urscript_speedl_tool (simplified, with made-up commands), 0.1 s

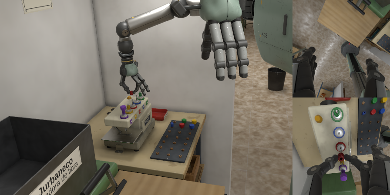R -112 538 1433, 4 100 -1, 94 -4 -34, 11, tips 0 -16 144, 23 82 144, 0 13 146, -23 78 145. L 139 179 624, 0 100 0, -16 0 99, 126, tips 0 76 145, 23 -74 147, 0 -74 147, -23 -74 147. Base. Camera 803, -3 37 93, 100 7 0

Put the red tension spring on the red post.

right: speedl(in_tool([-0.003, 0.002, 0.036, 0.00, 0.00, 0.00]), a=5)
right: rq_move(255)
right: set_thumb([0.000, 0.000, 0.000])
right: set_index([0.000, 0.000, 0.000])
right: set_middle([0.000, 0.000, 0.000])
right: set_ring([0.000, 0.000, 0.000])
left: speedl(in_tool([0.000, 0.000, 0.000, 0.00, 0.00, 0.00]), a=5)
left: rq_move(0)
left: set_thumb([0.000, 0.000, 0.000])
left: set_index([0.000, 0.000, 0.000])
left: set_middle([0.000, 0.000, 0.000])
left: set_ring([0.000, 0.000, 0.000])
set_base([0.000, 0.000, 0.00])
